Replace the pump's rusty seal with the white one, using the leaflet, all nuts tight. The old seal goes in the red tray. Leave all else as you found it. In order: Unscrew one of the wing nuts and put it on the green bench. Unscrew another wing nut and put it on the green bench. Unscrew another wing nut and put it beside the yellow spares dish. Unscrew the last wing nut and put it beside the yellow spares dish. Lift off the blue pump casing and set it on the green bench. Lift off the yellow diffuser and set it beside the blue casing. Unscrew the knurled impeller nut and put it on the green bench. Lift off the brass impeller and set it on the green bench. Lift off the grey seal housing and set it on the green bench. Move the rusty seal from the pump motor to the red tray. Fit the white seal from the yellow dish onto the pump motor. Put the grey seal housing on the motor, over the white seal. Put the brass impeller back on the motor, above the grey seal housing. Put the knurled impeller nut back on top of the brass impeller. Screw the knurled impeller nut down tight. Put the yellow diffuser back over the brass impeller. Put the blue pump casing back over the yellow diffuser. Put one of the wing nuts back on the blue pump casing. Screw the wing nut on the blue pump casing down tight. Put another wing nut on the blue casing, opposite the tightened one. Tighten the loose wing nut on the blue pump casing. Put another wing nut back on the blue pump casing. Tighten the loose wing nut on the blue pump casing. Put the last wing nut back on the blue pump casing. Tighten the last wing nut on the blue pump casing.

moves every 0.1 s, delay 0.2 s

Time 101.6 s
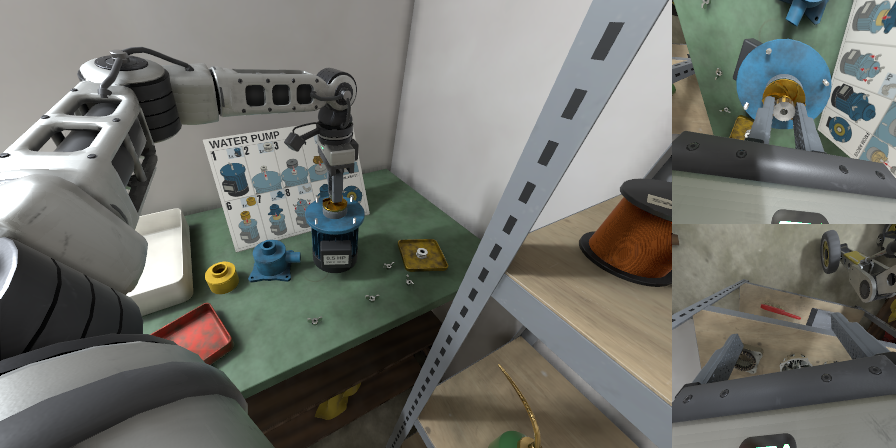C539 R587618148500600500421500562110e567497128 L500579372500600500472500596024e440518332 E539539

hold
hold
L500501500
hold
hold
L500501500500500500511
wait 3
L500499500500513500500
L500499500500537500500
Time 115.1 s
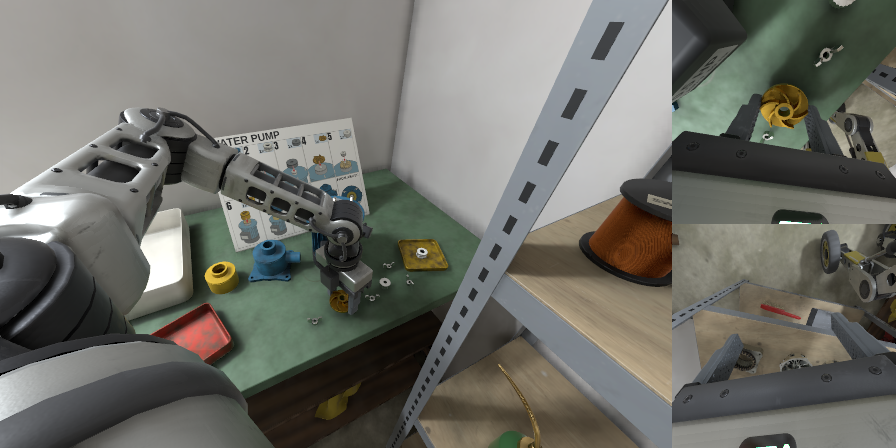C539 R587618148500600500421500562110e567497128 L504623332500600500567500426055e439533333 E539539

L500503500500500500521e500501500
hold
hold
hold
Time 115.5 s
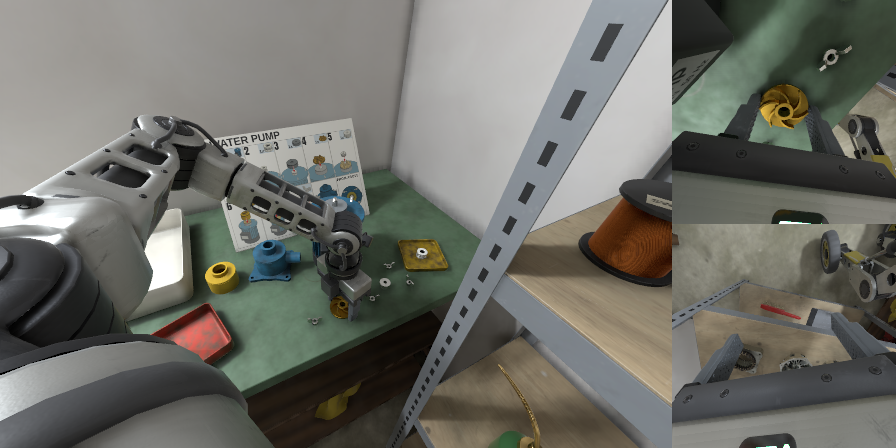C539 R587618148500600500421500562110e567497128 L504627332500600500566500425072e441536333 E539539

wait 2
L500479500
L500457501
L500445502
L499444504e486478495
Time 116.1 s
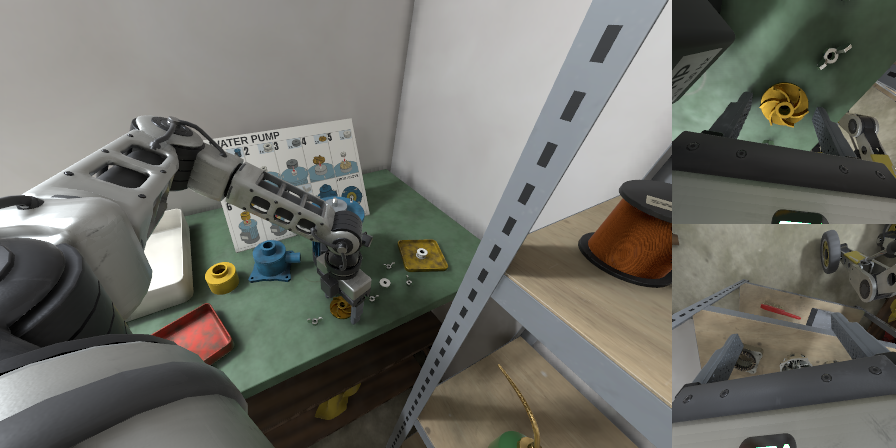C539 R587618148500600500421500562110e567497128 L504624332500600500566500425076e440535333 E539539

L499444509e490478496
L499444514
L498446522
L497451529
